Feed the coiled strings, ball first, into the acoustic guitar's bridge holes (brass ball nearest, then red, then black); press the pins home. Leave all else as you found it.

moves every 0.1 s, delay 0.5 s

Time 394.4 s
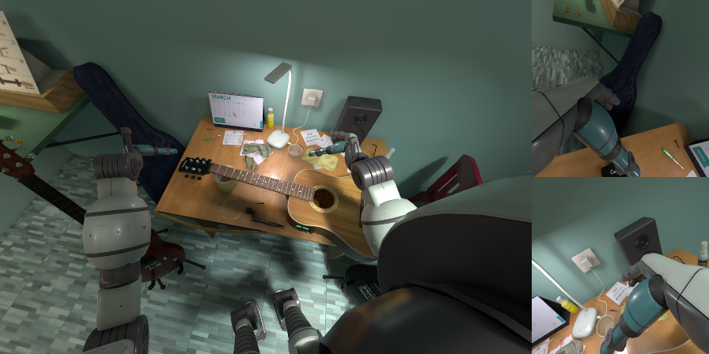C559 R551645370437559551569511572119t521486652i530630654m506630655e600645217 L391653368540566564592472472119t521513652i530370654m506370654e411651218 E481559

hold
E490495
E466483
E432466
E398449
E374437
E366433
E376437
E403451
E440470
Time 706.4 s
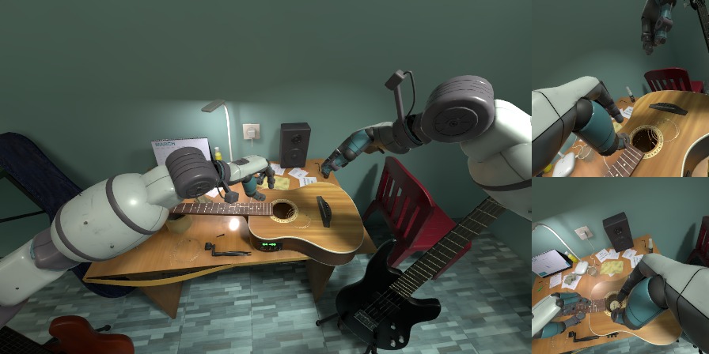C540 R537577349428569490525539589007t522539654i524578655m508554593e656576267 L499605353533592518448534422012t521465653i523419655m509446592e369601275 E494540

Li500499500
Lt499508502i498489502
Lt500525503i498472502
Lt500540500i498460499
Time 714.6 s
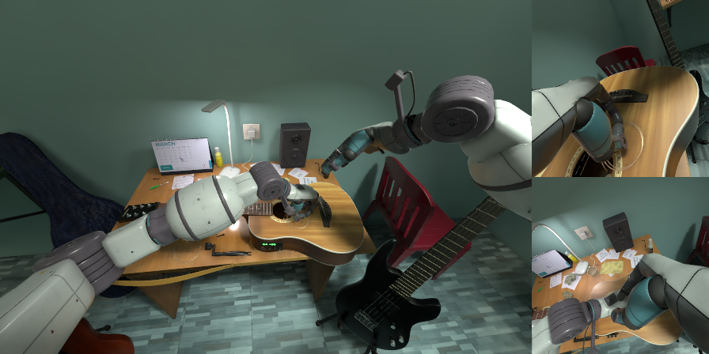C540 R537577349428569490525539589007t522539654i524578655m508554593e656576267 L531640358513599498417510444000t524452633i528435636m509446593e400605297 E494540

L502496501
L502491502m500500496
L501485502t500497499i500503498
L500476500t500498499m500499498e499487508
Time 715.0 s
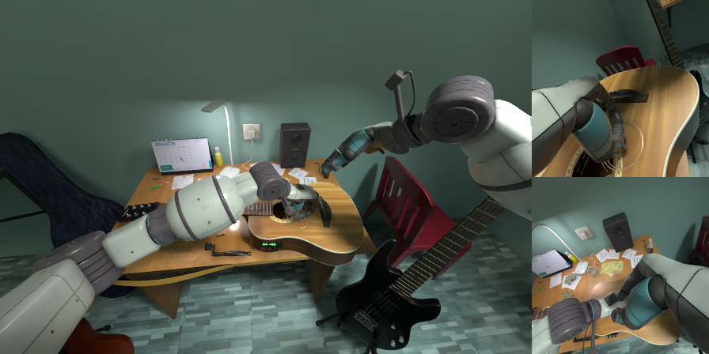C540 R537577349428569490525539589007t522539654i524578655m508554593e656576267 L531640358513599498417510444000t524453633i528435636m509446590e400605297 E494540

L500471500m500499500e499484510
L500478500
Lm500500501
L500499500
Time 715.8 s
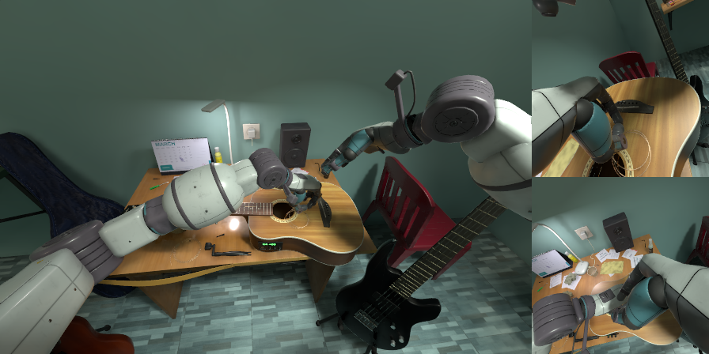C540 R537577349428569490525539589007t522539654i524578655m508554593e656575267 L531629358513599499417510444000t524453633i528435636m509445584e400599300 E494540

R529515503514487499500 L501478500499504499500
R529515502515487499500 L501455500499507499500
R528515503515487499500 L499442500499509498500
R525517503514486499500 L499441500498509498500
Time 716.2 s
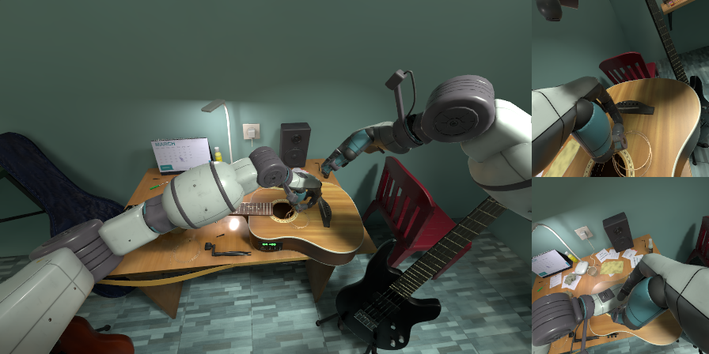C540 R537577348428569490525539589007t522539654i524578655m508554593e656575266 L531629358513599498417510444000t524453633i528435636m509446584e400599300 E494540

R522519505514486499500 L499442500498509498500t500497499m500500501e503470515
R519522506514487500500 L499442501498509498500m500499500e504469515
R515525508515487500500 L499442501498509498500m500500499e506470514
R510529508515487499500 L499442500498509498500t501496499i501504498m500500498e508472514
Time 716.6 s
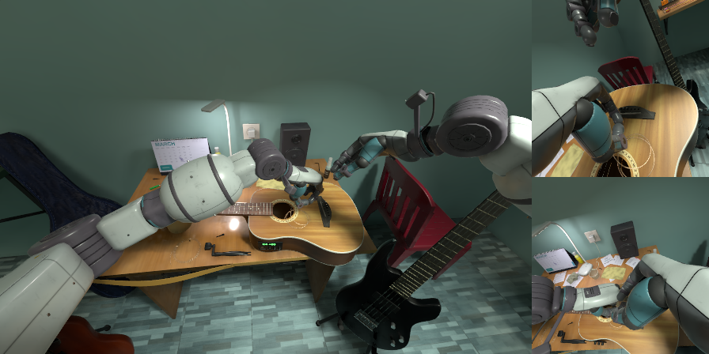C540 R546583350430571491511523597007t522539654i524578655m508554593e663567252 L531621358514599497415510448000t524453633i528435636m509446584e400595302 E494540

R505532510514487499500 L500442499498509498500t501497499i501503498m500500498e510472514
R501536511514487499500 L499443498498509498500t501496498i501504498e510472513
R498537511514487499500 L499442498498508498500m500500498e510471512
R496538511514487499500 L498442497498507499500e510470511
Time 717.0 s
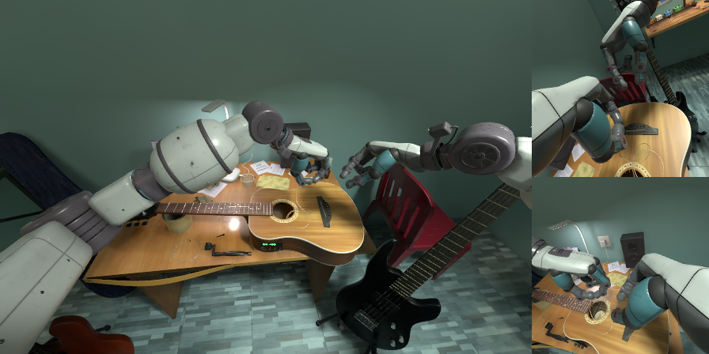C540 R554589351433574491494506600007t522539654i524578655m508554593e669554241 L531600358515599494410511458000t524453633i528435636m509446585e401584308 E494540

R495537511514487499500 L498442495499506499500m500500499e511469510
R496538511514487499500 L497442495499506499500t500497499i500503498e511469509
R496538510514487498500 L497443495499506499500e511469508
R496536510513487498500 L498443494498506498500t500498499m500500501e512468508
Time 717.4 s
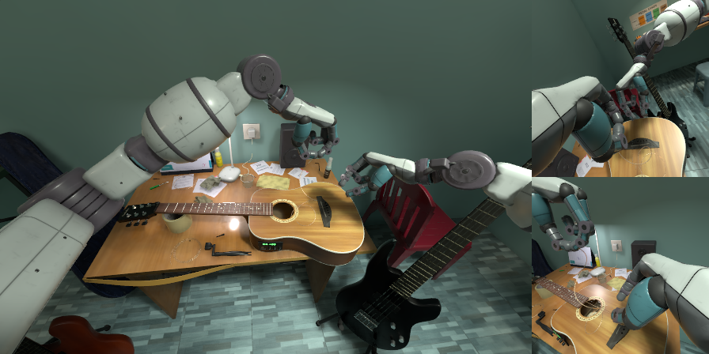C540 R558603355435576494474485595007t522539654i524578655m508554593e668562241 L531574357518598489405514471000t524453633i528435636m509445582e404572314 E494540

R497522507509492499500 L498443494498506498500m500500502
L497447495499506499500m500500503
R501500500 L497453495499508499500t501497499m500500502
L498462496498509498500
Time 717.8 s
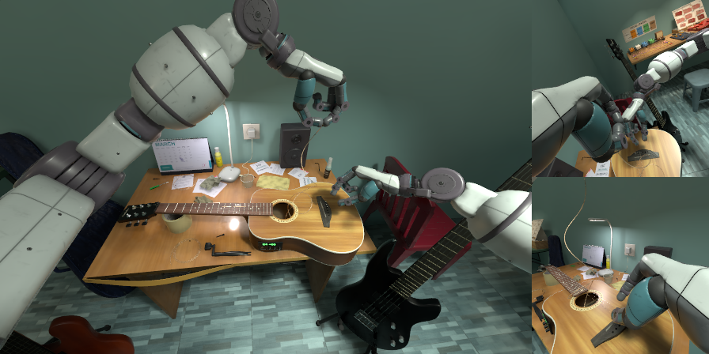C540 R556618360437577498457467584007t522539654i524578655m508554593e660586242 L530551356518597486403515479000t524453633i528435636m509445581e408560318 E494540

L499475498498513497500t500498499m500500501
L499485500497516496500
L500497501497519496500t500497499e520501504
L501507502497518496500e514500503
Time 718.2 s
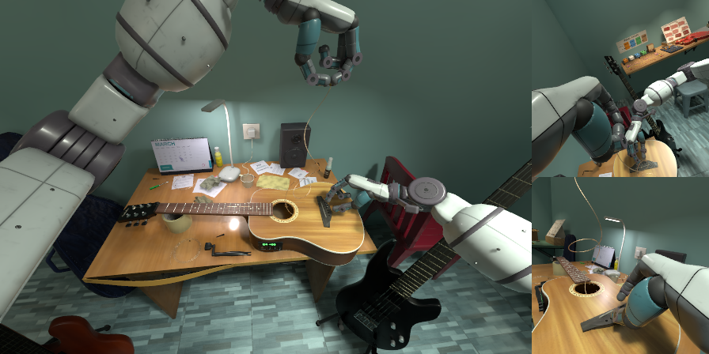C540 R555628362438578500447457573007t522539654i524578655m508554593e653600243 L529531354519597483402517486000t524453633i528435636m509445582e413547320 E494540

L501518501498514497500t501496498m500500499e504502501
L500528500498509498500i501504498m500500498e499511500
L499540500499505499500m500500497e495525498
L499550501499502500500t500497499i500503499m500500499e493533497
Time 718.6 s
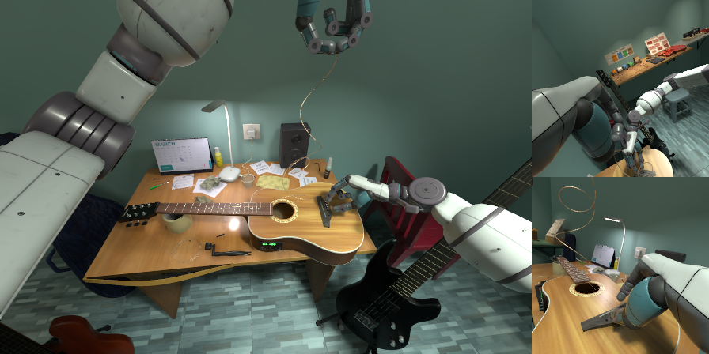C540 R555628362438578500447458573007t522539654i524578655m508554593e653600244 L528516352520595477402521503000t524453633i528435636m509445584e421542323 E494540

L500555502t500498499m500500501e490536495
L500557501m500500502e490537494
L501558500m500500502e490537492
L500558500
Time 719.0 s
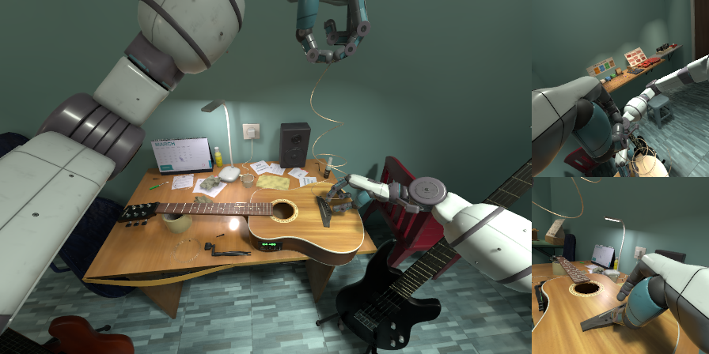C540 R555628362438578500447458573007t522539654i524578655m508554593e653600243 L528522352519594470406526522000t524453633i528435636m509445584e424544323 E494540

L500557500m500500501
L500558501
L500558501m500500501e492531489
L500558501
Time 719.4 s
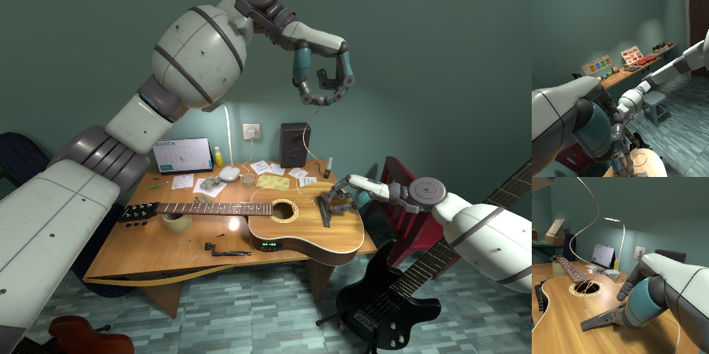C540 R555628362438578500447458574007t522539654i524578655m508554593e654599243 L528543352518593469407526524000t524453634i528435636m509445583e420558321 E494540

L500558501
L501558500e501537486
L500558500
L500555500
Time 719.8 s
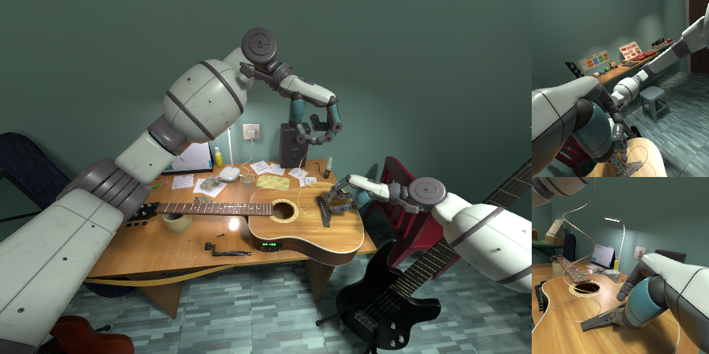C540 R555628362438578500447458573007t522539654i524578655m508554593e654600243 L528563352518593469407526524000t524453634i528435636m509445584e417573318 E494540

L500535501
L500514500
hold
hold
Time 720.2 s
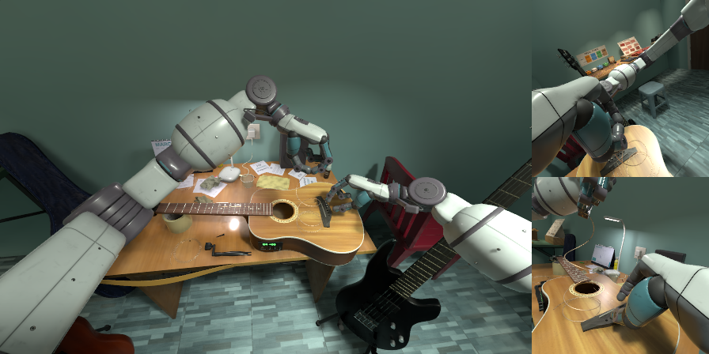C540 R555628362438578500447458573007t522539654i524578655m508554593e654600243 L529587352518593468407527524000t524453634i528435636m509445585e416586313 E494540

hold
hold
hold
hold
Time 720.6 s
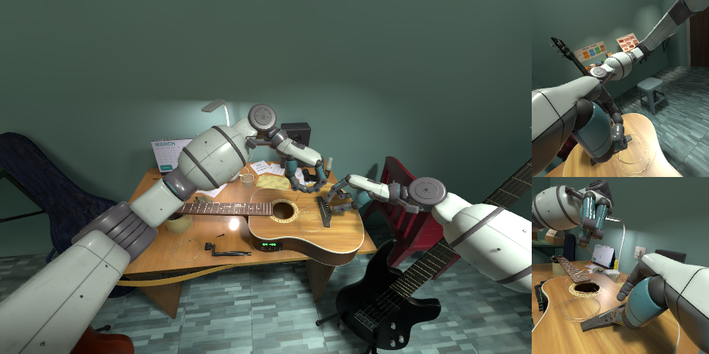C540 R555628362438578500447458574007t522539654i524578655m508554593e654600243 L529605352519593468407527524000t524453634i528435636m509445585e416595309 E494540

hold
R496495504496494503500
R492490508493488506500
R489487511491484508500
R489487511491484508500 L500501501500499500500
R488486510491484508500
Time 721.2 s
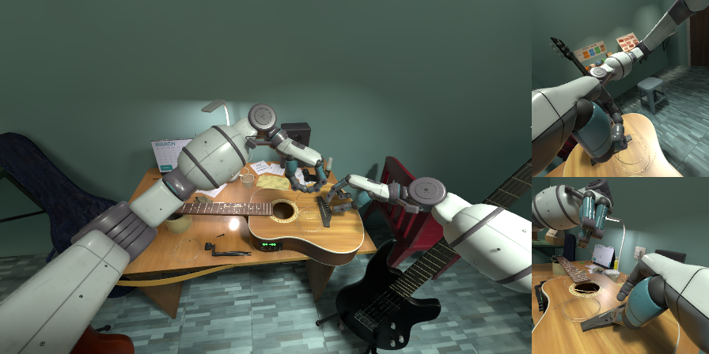C540 R555628362438578500447458573007t522539654i524578655m508554593e653600243 L528605352518593469407526524000t524453634i528435636m509445585e416594309 E494540

R488486509491484507500
R488486509491484507500 L500499500
R488487510490484508500
R488487510490485508500e472501541
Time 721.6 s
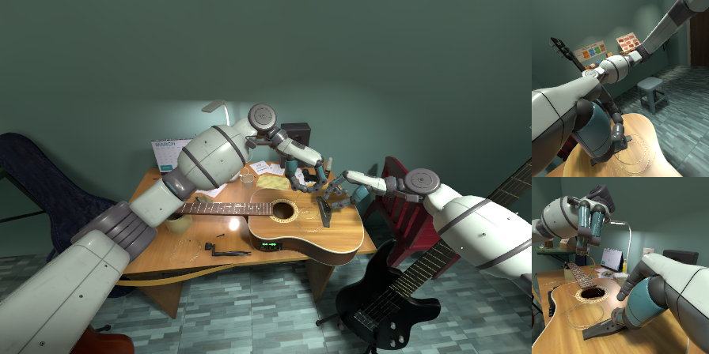C540 R552625364434574486440459569007t522539654i524578655m508554593e648605252 L528605352518593469407526524000t524453634i528435636m509445585e416594309 E494540

R487488510491485507500
R487487509491484507500
R486487508491484508500
R487487509491484507500
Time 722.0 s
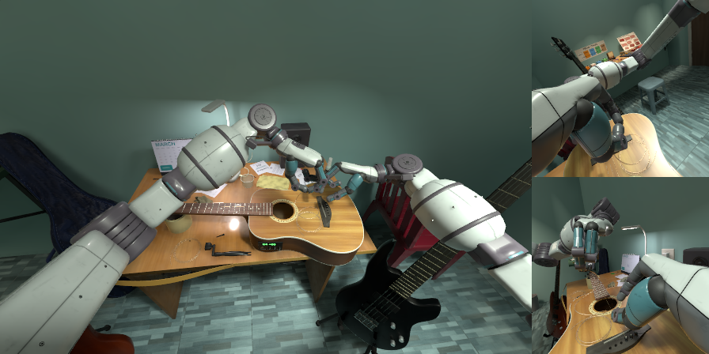C540 R547619367432563463430460560007t522539654i524578655m508554593e637609268 L529605352518593469406526523000t524453634i528435636m509445585e416595309 E494540

R487488509491484507500
R486488508491484507500
R485490506491485507500
R486493500493488506500
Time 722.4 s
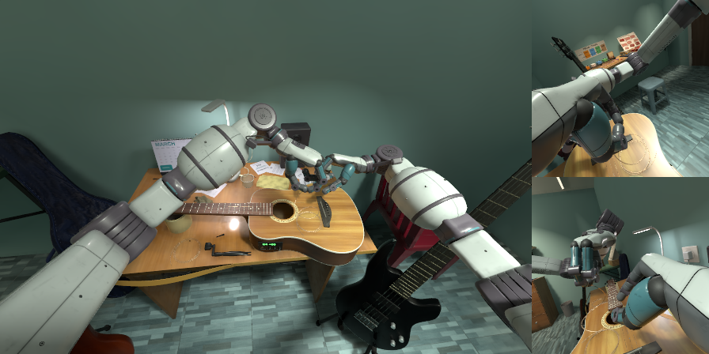C540 R543613370436550441423459549007t522539654i524578655m508554593e625610284 L529604352518593469406526523000t524453634i528435636m509445585e416594309 E494540

R487498493496492504500
R488503485
R489504482499499500500
R494504487
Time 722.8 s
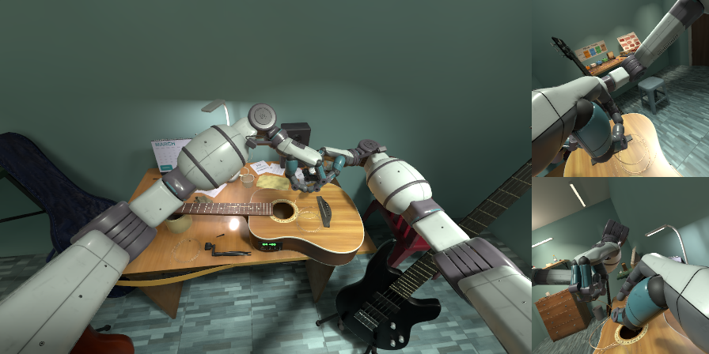C540 R538607372447535423418456537007t522539654i524578655m508554593e610609298 L529604352518593469406526523000t524453634i528435636m509445585e416594309 E494540

hold
R500501500
hold
hold
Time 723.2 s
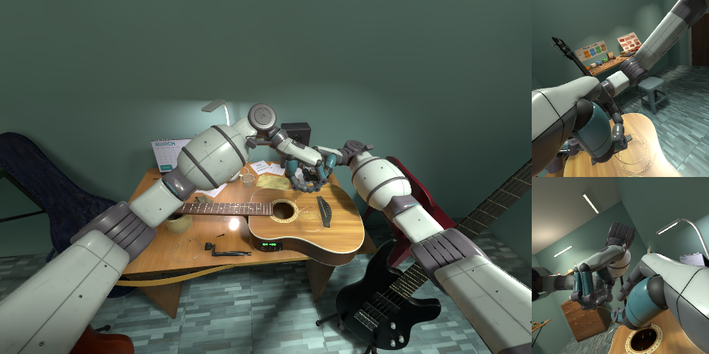C540 R533605370455527415416454529007t522539654i524578655m508554593e602610302 L529604352519593469406526523000t524453634i528435636m509445585e416594309 E494540

R496502494e505501496
R492504488
R491506485
R493504487
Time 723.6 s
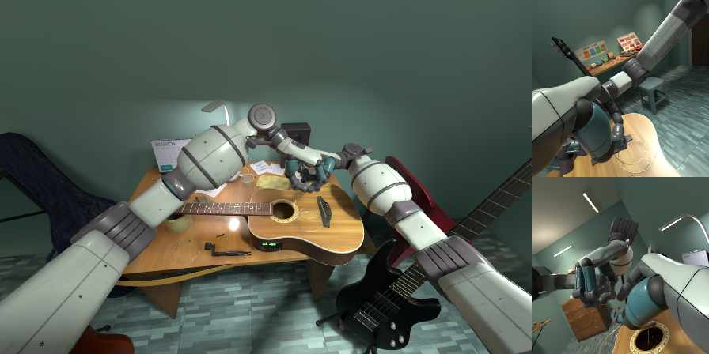C540 R531606367455526415416454530007t522539654i524578655m508554593e603612299 L529604352519593469406526523000t524453634i528435636m509445585e416594309 E494540

R496503492
hold
hold
hold
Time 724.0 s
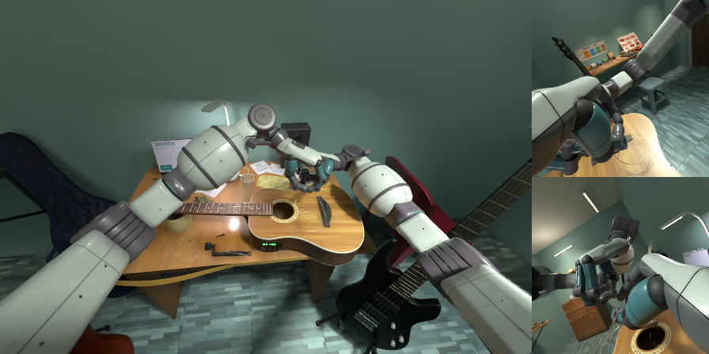C540 R530607365455526415416454530007t522539654i524578655m508554593e605613298 L529604352519593469406526523000t524453634i528435636m509445585e416594309 E494540

hold
Rt500505500i501495500
Rt500506500i501493500
Rt500506500i501493500
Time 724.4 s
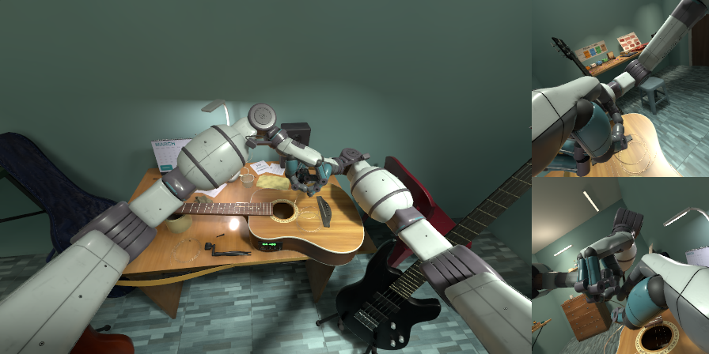C540 R528608361455526415416454530007t522539654i524578655m508554593e606615295 L529604352519593469406526523000t524453634i528435636m509445585e416594309 E494540

Rt500506500i501493500
Rt500506500i501493500
Rt499506499
Rt500503499i500496499
Rt500507497i501491497m500500498
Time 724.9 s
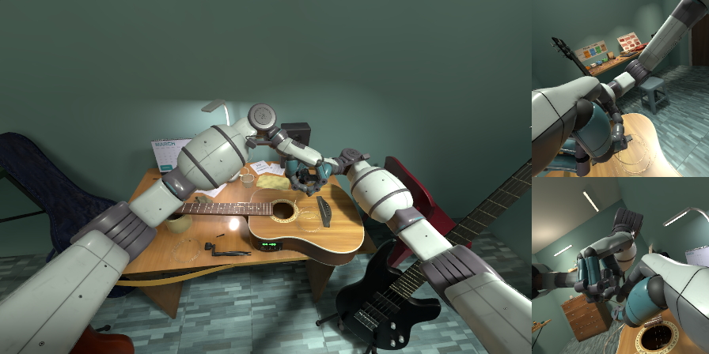C540 R528608361455526415416454530000t522543654i524573656m508554593e606615295 L529604352519593469406526523000t524453634i528435636m509445585e416594309 E494540

Rt501512496i502487495m500499496
Rt501514495i502485494
Ri502486495m500500496
Rm500500496
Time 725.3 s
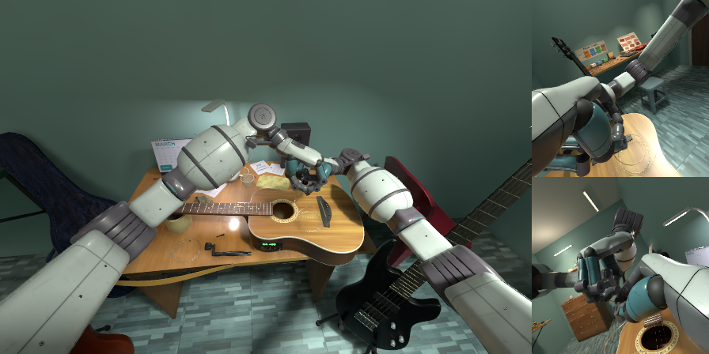C540 R528608361455526415416454530000t522549654i525566656m508554593e606615295 L529604352519593469406526523000t524453634i528435636m509445585e416594309 E494540

Rm500500496
Rm500500496
Rm500500496
R502499503m500500496
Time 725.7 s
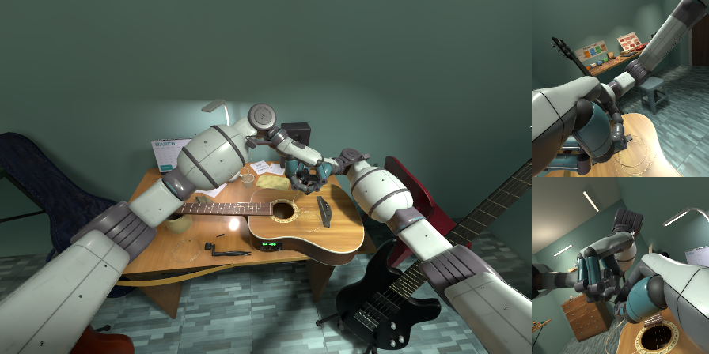C540 R528608361455526415416454530000t521550653i525564655m508553589e606615295 L529604352519593469406526523000t524453634i528435636m509445585e416594309 E494540

R503498505m500500496
R502498505m500501497
hold
Rm500502499
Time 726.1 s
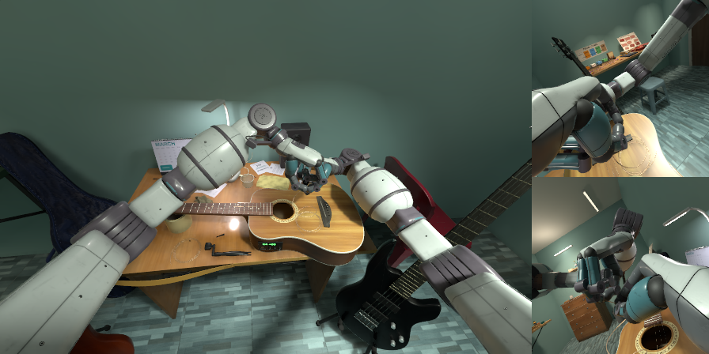C540 R528608361455526415416454530000t521550653i525564655m508554585e606615295 L529604352519593469406526523000t524453634i528435636m509445585e416594309 E494540

Rm500501499
R501500500
hold
hold
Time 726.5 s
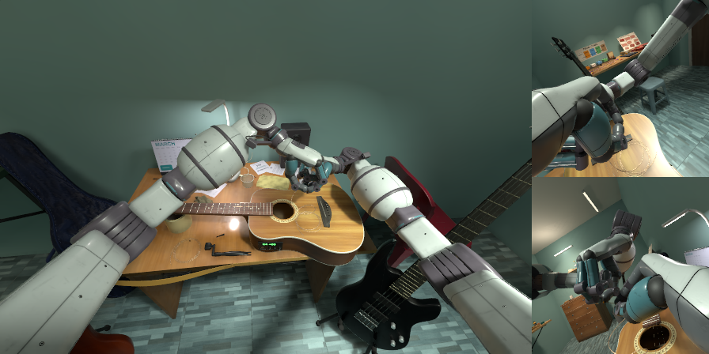C540 R529608362455526415416454530000t521550653i525564655m508554580e606614296 L529604352519593469406526523000t524453634i528435636m509445585e416594309 E494540

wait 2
Lt500499499i500501499
Lt501500500i500501500
R501500501 Lt500501500i500499500
Lt500501500
Lt500502500i500496500m500500502
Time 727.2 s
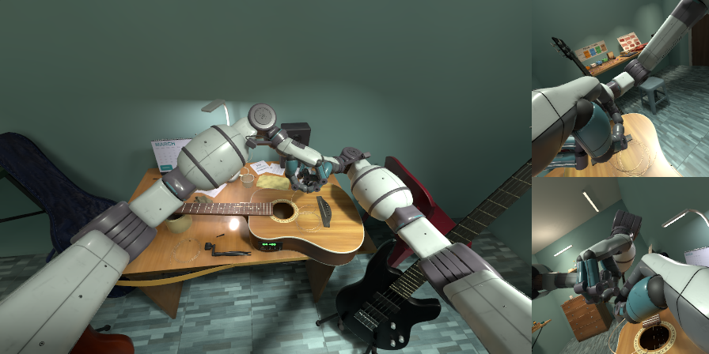C540 R529607362455526415416454530000t521550653i525564655m508556579e606614296 L529604352519593469406526523000t524453634i528435636m509445585e416594309 E494540

Lt500505500i499492500m500501504
Lt500508500i499490500m500500506
Lt500506499i499493499
Lt500502499m500500503
